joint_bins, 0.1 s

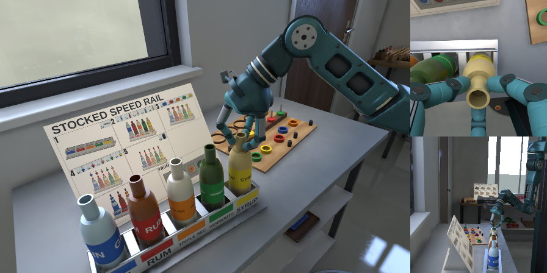R joints -6 0 126 11 -81 158, 443 47 211, 15 -6 -99, -87 -48 -11, 23, tips 0 -20 152, 17 10 152, -17 10 151. Torso joints 811. Base. Camera 293 481 503, 42 -74 -52, -89 -46 -6

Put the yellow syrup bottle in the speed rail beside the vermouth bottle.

128 130 132 128 121 129 50 128 126 128 130 129 128 126 129 128 128 128 128 128
